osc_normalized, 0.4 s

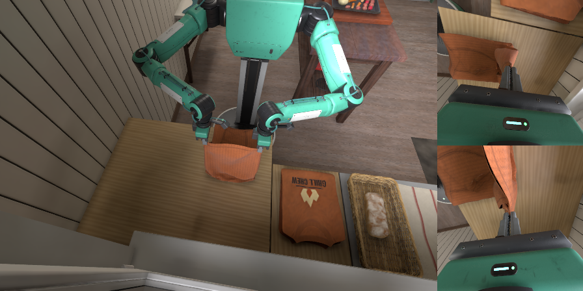R 652 -168 1074, 9 0 -100, 100 2 9, 3. L 651 72 1073, 10 0 -99, 99 2 10, 3. Base. Camera 1129 -15 1871, -50 -10 -86, -17 98 -1

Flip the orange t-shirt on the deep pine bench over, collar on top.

[-0.260, -0.003, -0.178, -0.004, -0.134, -0.001, 1.00, -0.262, -0.004, -0.186, 0.002, -0.133, -0.001, 0.91, 0.000, 0.000, 0.000]
